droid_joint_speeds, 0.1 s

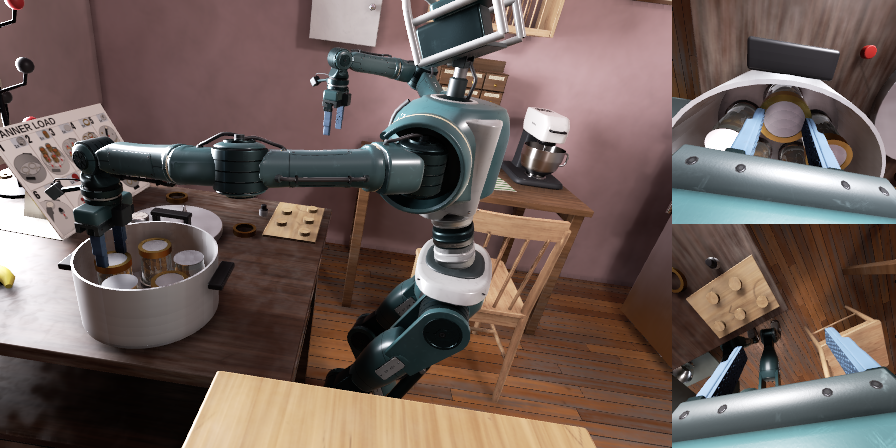R joints 129 63 -115 111 110 -94 45, 398 -299 286, -1 0 -100, 0 -100 0, 100. L joints 89 39 -101 43 -82 81 -165, 600 409 115, 0 0 -100, 20 -98 0, 48. Torso joints 401. Base. Camera -23 942 588, 26 -86 -44, -93 -34 12

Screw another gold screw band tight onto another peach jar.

[-0.01, -0.01, 0.00, -0.01, 0.00, 0.01, 0.00, 0.09, 0.24, 0.05, 0.03, 0.08, -0.01, 0.25, 0.03, 0.56, 0.003, 0.000, 0.000, 0.00]
